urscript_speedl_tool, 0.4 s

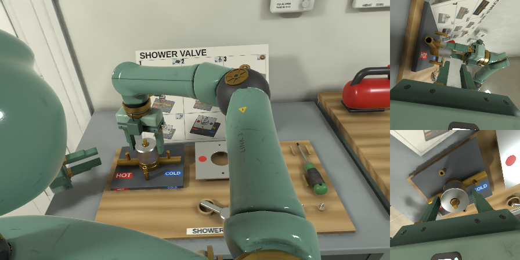R -159 506 572, 1 100 -2, 97 -2 -25, 73. L -284 484 515, 90 0 44, 0 -100 0, 26. Base. Camera 599, -3 62 78, 100 5 0

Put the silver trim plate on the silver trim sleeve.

speedl(in_tool([0.001, 0.002, -0.051, 0.00, 0.00, 0.00]), a=5) # right
rq_move(87) # right
speedl(in_tool([0.000, 0.000, 0.000, 0.00, 0.00, 0.00]), a=5) # left
rq_move(195) # left
set_base([0.000, 0.000, 0.000])
